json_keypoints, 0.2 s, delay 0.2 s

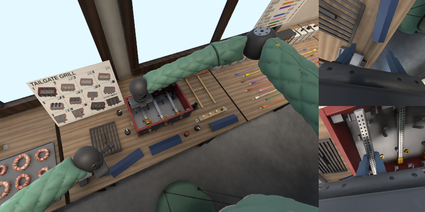R 702 89 148, -1 0 -100, -1 -100 0, 17. L 502 360 131, 0 0 -100, -98 -21 0, 80. Base. Camera 330 186 905, 41 -23 -88, -41 -91 4
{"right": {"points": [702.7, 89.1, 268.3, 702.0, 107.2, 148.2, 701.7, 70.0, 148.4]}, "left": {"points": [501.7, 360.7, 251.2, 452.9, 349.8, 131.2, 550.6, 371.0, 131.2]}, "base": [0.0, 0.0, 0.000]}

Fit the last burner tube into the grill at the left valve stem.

{"right": {"points": [702.6, 88.6, 213.9, 701.6, 98.1, 93.9, 701.5, 78.1, 94.0]}, "left": {"points": [502.2, 360.8, 251.0, 453.4, 350.0, 131.0, 551.1, 371.1, 131.0]}, "base": [0.0, 0.0, -0.001]}
